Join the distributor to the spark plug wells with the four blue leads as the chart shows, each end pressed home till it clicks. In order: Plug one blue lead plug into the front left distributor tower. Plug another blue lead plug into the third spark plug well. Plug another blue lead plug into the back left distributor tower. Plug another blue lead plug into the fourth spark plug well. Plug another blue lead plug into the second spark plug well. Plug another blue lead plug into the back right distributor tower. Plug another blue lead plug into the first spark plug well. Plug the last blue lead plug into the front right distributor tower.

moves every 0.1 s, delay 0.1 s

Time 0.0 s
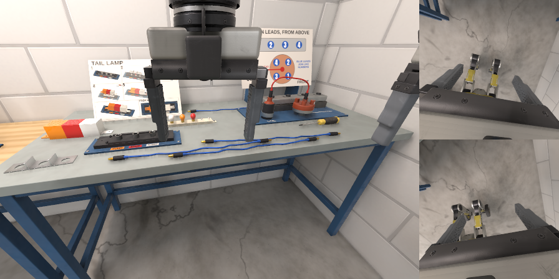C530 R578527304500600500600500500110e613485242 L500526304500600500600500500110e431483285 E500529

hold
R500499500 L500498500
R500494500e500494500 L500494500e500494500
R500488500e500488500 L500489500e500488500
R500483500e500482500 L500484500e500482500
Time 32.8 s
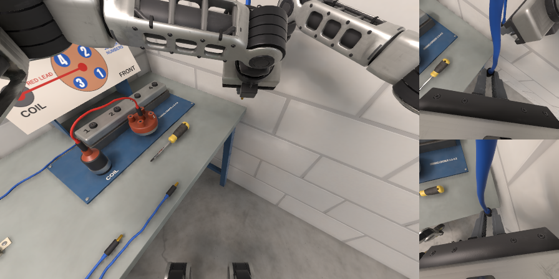C551 R534570387474590536557484580013e586529302 L524563350508579561599499488013e451508309 E500550

R499500500 B511501577
B511501579
B511501580
B511500579
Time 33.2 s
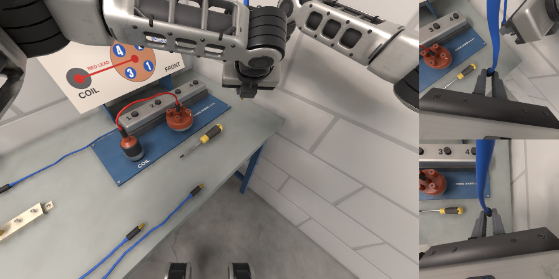C551 R534570387474590536557484580013e587529302 L524564351508579561599499488013e452507309 E500550

R500499500 B511500576
B510501571
B510501565
B508500558
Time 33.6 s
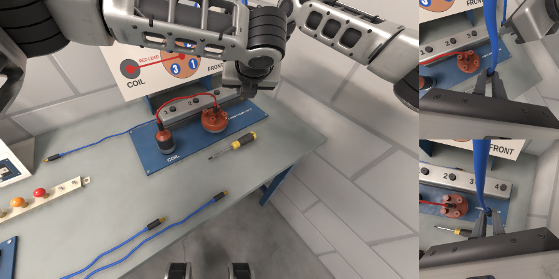C551 R534570387474590536557484580013e586529302 L524564350508579560599499488013e451507309 E500550

R501500500 B507500549
B505500539
B504500528
R501500499 L501500500 B502500516
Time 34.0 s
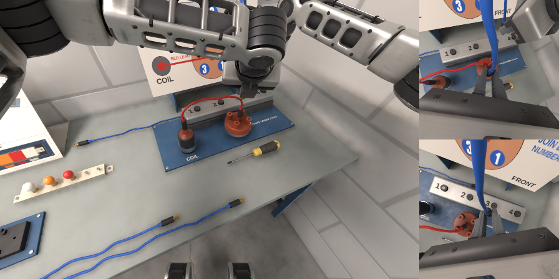C551 R534570387475590536557484580013e585529304 L524564350508579560599499488013e450507308 E500550

R503500499 L502500499
hold
hold
hold
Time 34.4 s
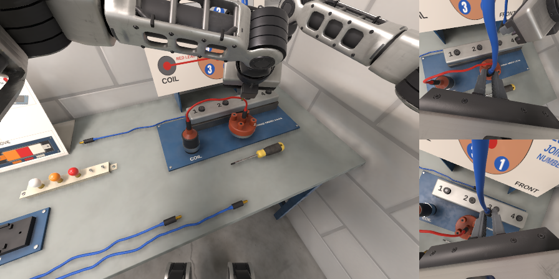C551 R535570387474590536557484580013e585529305 L524564350508579561599499488013e449507308 E500550

hold
hold
hold
hold
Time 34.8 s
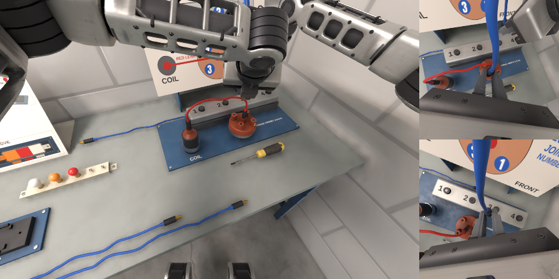C551 R535570387474590536557484580013e585529305 L524564350508579561599499488013e450507308 E500550

hold
R502499501500502502500 L503504499500501500500
R504497502501504504500 L506510498501502500500
R508495503501507507500 L507521501
R510494504502510510500 L507530504501501500500
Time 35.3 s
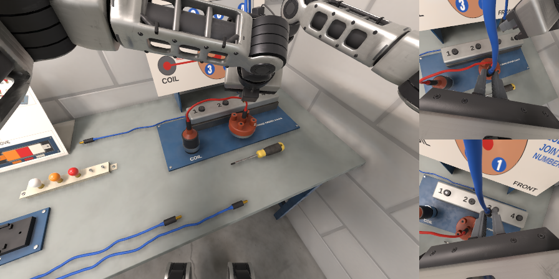C551 R536569387472588538561486578013e586529304 L526567350509579561599499486013e450509308 E500550

R512493505502512512500 L504536507
R511493505502512512500 L502537508500501500500e506518502
R510498506502510510500 L501533506
R507505507502509509500 L500526503
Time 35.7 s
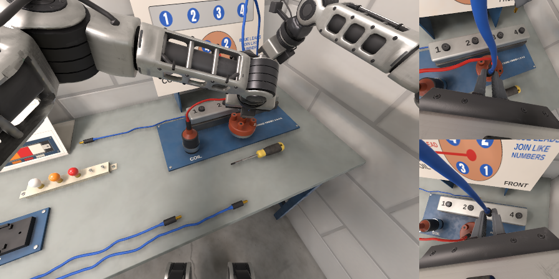C551 R540567389465582546575495566013e592531301 L527582353509579561599500486013e454517309 E500550

R503518508501506506500 L500517501
R498528508500503503500 L500509500
R495534508500501501500 L500504500
R495534507
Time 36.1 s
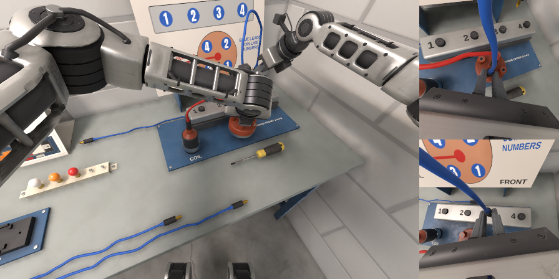C551 R541575393463579549580500560013e593536300 L528588353509579561599499485013e455521310 E500550

R496531504
R498525502
R500517501
R500510500
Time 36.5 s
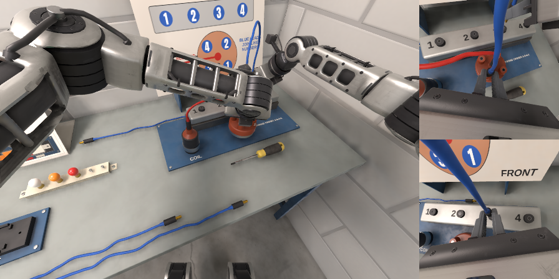C551 R540588394463579549580500560013e589542301 L528588353509579561599499485013e455522310 E500550

R500505500
Re501496500
hold
hold
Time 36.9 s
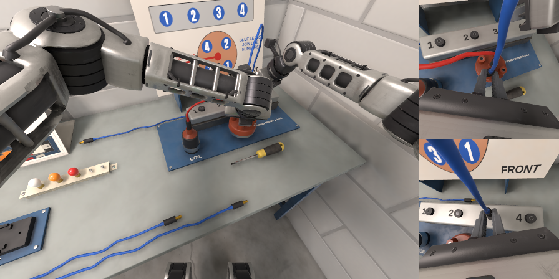C551 R540590394463579549580500560013e589543301 L528588353509579561599499485013e455522310 E500550

hold
R500501500 L500501500
R501503500 L500503500
R500505500 L500505500
R500507500 L501507501
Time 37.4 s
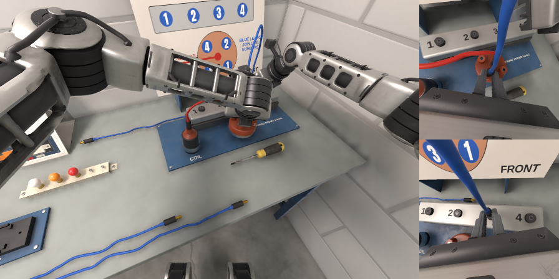C551 R540590394463579549580500560013e589543301 L528589353509579561599499485013e455522310 E500550

R500508499 L501508500
R500509499 L500509500
R500508500 L500508500
R500507501 L500507500
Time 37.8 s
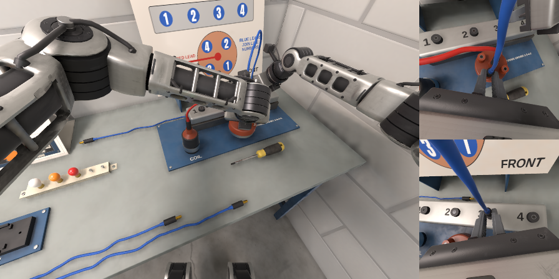C551 R540594394463578550580500560013e589545301 L528592354509579561599499485013e456524310 E500550

L500506501500500501500
hold
hold
hold
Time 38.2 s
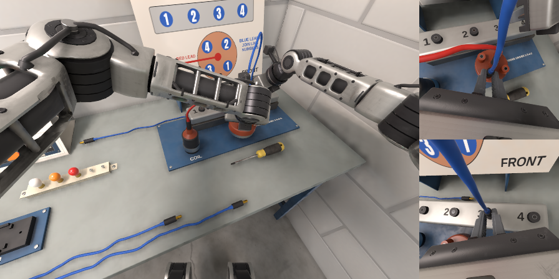C551 R540594395462578550580500560013e588545301 L528593354509578562599500486013e456525310 E500550

L500511499499499500500
L500516497498498500500
L500520497497498500500
L500523497496498500500
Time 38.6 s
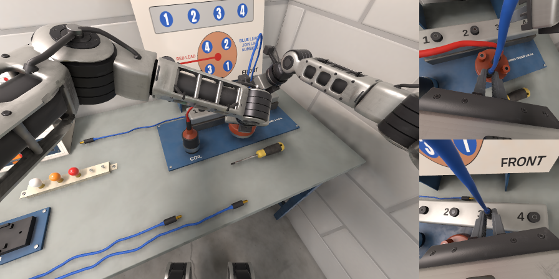C551 R540594395463578550580500560013e588545301 L528594354508577563599500488013e457526310 E500550

L500525497495497501500e506510498
L499526497e508511499
L499524497494501501500e502510499
Re501501499 L499525497494503501500e499511499
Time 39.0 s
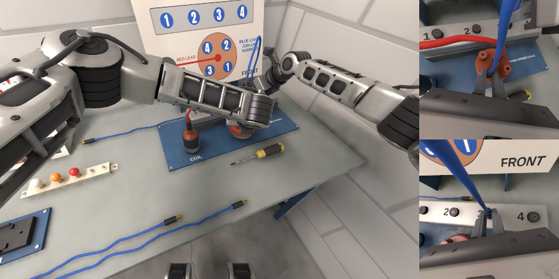C551 R540594395463578550580500560013e588545302 L528595354506577564600500491013e459526310 E500550

R500503501499500500500 L499525497494505501500
L499524497494506501500
L499524497493507501500
L499523496493506501500
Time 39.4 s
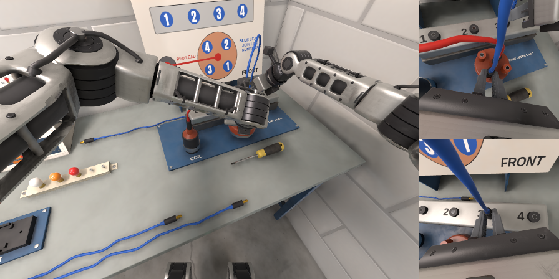C551 R540595395463578551580499560013e588546301 L528596354510577564599500485013e457527310 E500550

R501508500499498500500 L499517497494503501500
R501514499498496500500 L500511497495498501500
R501518499497496499500 L500505498496497501500
R501519499497497498500 L500500499497497501500
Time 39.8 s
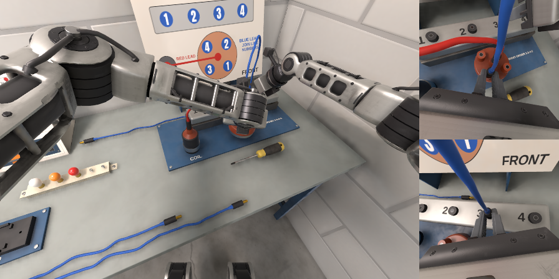C551 R540596395461578549578500562013e588546301 L528596354511577562599500483013e456526310 E500550

R501517498498501498500 L500498500
R502517498498505499500 L500496500499499500500
R502517498497508499500 L500496500500499500500
R501516498497508498500
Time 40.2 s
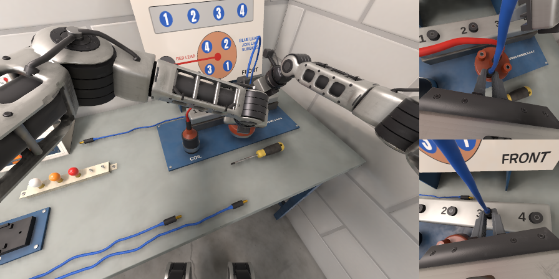C551 R540597395462577550580500560013e588547301 L528596354509579561599500485013e456527310 E500550

R501513498497503498500 L500497500
R501509498497498499500 L500499500
R501505499498496499500
R500501500
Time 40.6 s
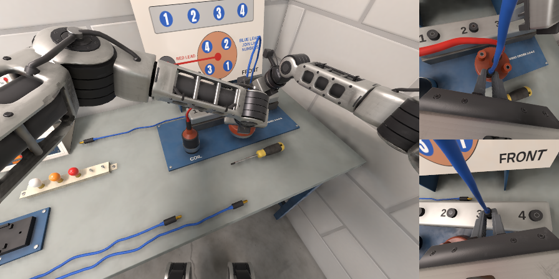C551 R540597394463578551581500558013e588547300 L528596353509579561599500485013e456527310 E500550

R500499500499498499500
R500498500
hold
R500498500500500500500
R500499500
